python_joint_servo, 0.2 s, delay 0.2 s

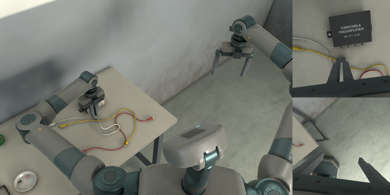R joints 113 32 -95 74 -73 102 -137, 688 -234 1115, 0 0 -100, 0 -100 0, 128. L joints 77 58 -80 92 83 -89 78, 624 425 830, 0 0 -100, 70 -71 0, 10. Torso joints 635. Camera -279 138 1943, 69 1 -73, 4 -100 3
right.servo_j([1.968, 0.551, -1.650, 1.287, -1.282, 1.787, -2.387])
right.gripper.move(0.128)
left.servo_j([1.351, 1.008, -1.401, 1.604, 1.455, -1.554, 1.368])
left.gripper.move(0.010)
torso.move(0.635)

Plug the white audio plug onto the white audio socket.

left.servo_j([1.352, 1.004, -1.401, 1.590, 1.451, -1.552, 1.356])
left.gripper.move(0.000)
